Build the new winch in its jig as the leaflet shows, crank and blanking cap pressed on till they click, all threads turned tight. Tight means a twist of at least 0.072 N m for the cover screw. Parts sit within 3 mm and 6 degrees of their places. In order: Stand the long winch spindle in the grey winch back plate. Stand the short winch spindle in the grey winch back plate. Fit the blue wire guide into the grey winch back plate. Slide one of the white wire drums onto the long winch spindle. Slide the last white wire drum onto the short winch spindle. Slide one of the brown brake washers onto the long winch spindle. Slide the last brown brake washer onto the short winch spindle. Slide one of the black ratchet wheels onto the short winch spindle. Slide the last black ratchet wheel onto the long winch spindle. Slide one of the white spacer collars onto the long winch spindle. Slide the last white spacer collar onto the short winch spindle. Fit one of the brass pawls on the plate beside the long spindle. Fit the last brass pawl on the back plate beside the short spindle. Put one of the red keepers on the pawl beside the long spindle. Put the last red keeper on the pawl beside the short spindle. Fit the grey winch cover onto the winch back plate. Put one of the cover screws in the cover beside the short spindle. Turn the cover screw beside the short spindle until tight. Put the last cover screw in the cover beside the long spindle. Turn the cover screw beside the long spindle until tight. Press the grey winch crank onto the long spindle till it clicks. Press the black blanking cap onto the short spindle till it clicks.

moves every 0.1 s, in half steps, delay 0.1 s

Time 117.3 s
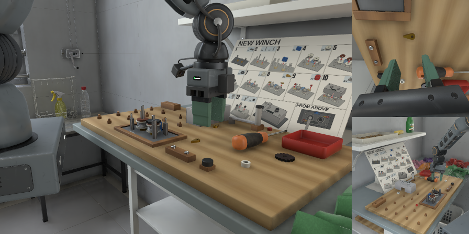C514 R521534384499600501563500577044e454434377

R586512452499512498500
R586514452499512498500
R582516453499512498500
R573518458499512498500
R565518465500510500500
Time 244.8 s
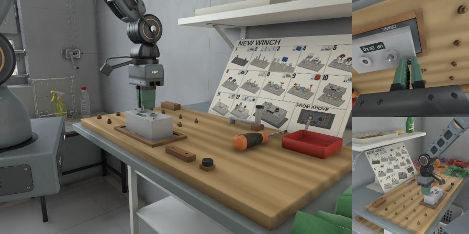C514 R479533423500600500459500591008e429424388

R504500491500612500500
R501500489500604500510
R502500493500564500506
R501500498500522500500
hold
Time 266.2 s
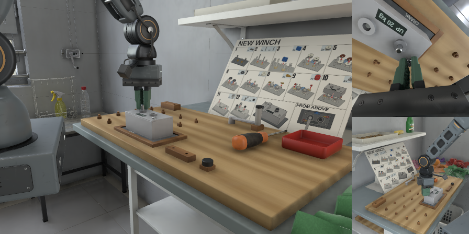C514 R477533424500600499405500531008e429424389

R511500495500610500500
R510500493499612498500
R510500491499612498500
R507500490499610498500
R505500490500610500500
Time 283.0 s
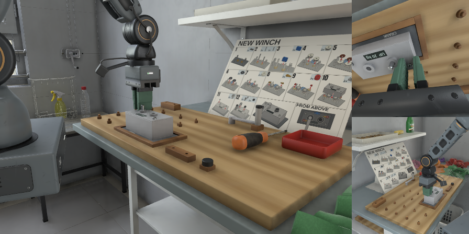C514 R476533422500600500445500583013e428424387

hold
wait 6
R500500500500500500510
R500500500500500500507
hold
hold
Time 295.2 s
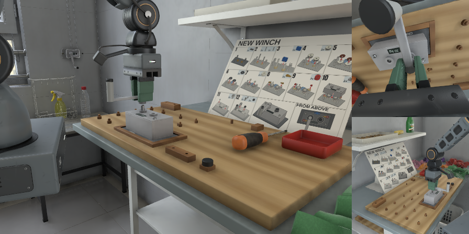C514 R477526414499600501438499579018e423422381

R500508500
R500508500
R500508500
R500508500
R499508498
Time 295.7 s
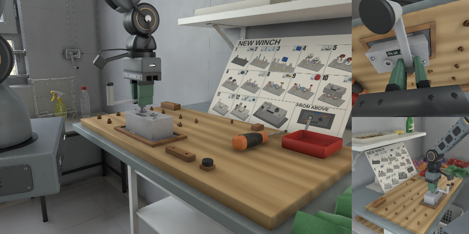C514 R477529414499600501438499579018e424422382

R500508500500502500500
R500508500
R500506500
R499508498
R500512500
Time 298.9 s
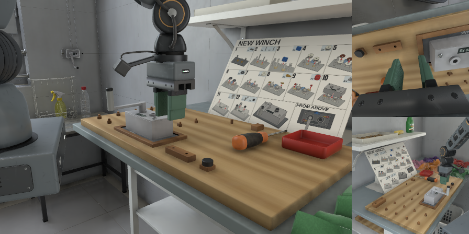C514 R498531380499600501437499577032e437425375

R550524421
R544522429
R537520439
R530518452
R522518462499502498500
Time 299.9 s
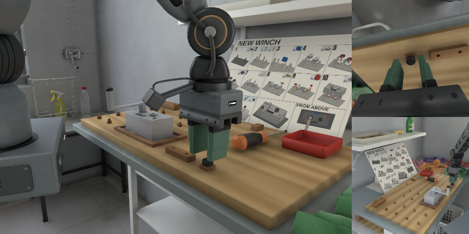C514 R513540357500600500437499578032e451433366

hold
hold
R500510500
R501518502
R499520502
R498516501
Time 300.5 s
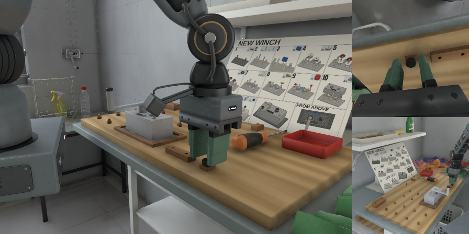C514 R513543357500600500437499578032e453434366

hold
hold
R500500500498498499468
hold
R500500500500500500500
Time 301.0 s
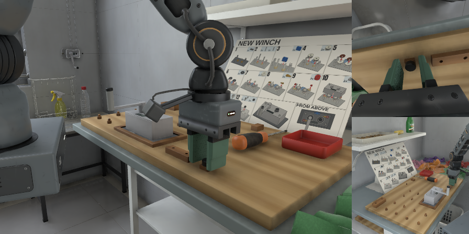C514 R512544357500600499437501577029e453434366

hold
hold
hold
R501498502
R501494502
R499486502
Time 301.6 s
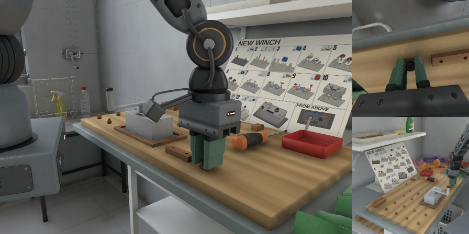C514 R513544357500600500437500578018e453434366

R492474515
R481466535
R465466560
R452470580
R448472588
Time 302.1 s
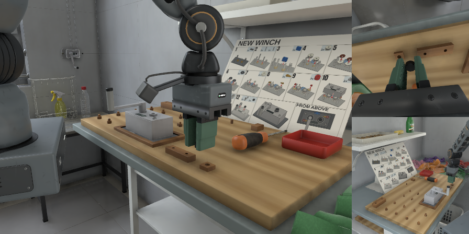C514 R507536367500600499437501578018e443428372

R447474590
R447476590
R447476590
R450480585
R456486573
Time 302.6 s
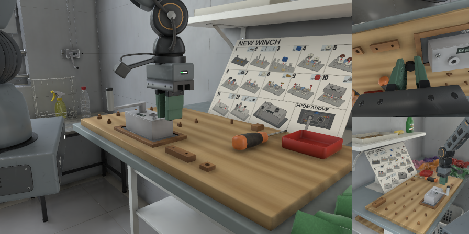C514 R492529391501600499437501578018e430423378

R465492560
R474498547
R484506530
R491512513
hold
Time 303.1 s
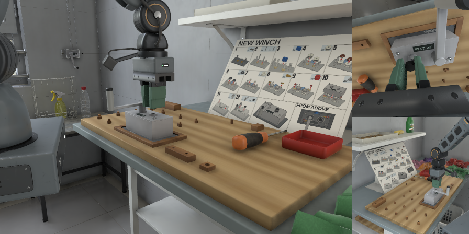C514 R485529404500600499437501578018e427422381

hold
R501500502
hold
hold
R499502498
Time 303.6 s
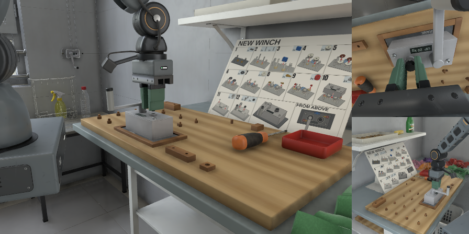C514 R485529405500600500437500578018e427423381

R499504498
R499506498
R500508500
R500508500
R500508500
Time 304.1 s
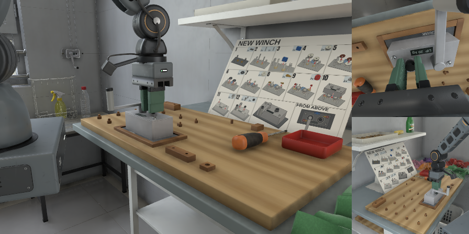C514 R485531404500600500437500578018e428423381

R500508500
R500508500
R500512500
R500514500
hold
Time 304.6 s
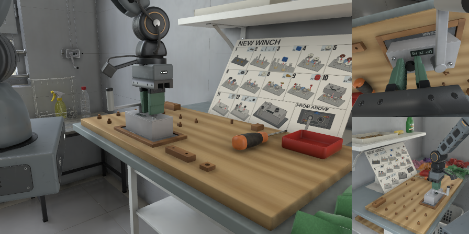C514 R485532404501600500437501578018e429423381

R502500499
R500500500
hold
hold
hold
hold
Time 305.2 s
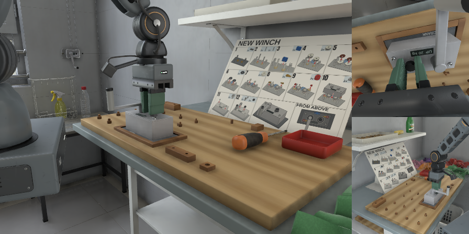C514 R485532404500600500437500578018e429423381

hold
R498498501
hold
hold
R500498500
hold
hold
R500500500
R500500500500500500511
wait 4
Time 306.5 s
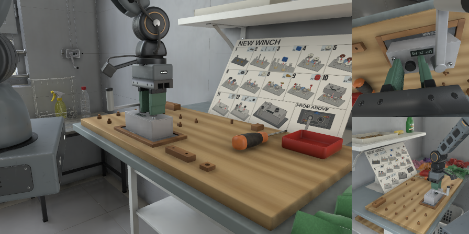C514 R484532404500600500437500578029e429423381

R500490500
R500478500500500500506
R500458500
R500444500500500500514
R500434500
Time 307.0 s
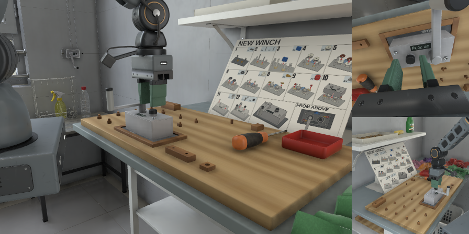C514 R484523404500600500437501578044e423421379

R500434500501500502513
R500442500
R500454500500500500503
R500468500
R502480501
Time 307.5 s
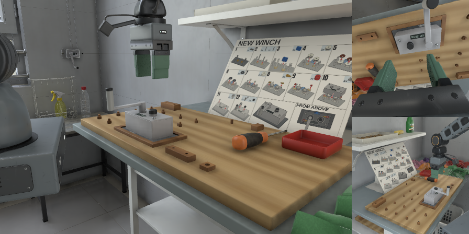C514 R484509404500600500437500578060e415420376

R502492501
R500498500
hold
hold
hold
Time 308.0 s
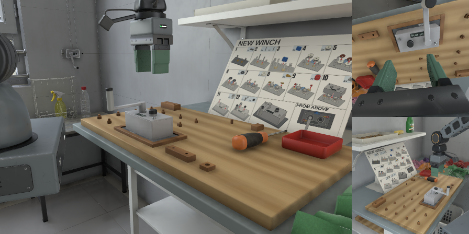C514 R484508404500600500437500578060e415420376

hold
hold
hold
hold
hold
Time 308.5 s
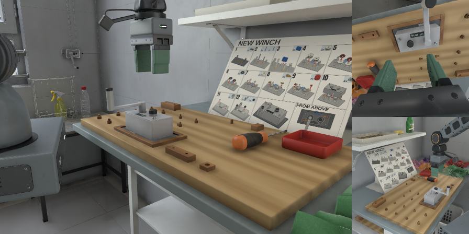C514 R484508404500600500437500578060e415420376

done
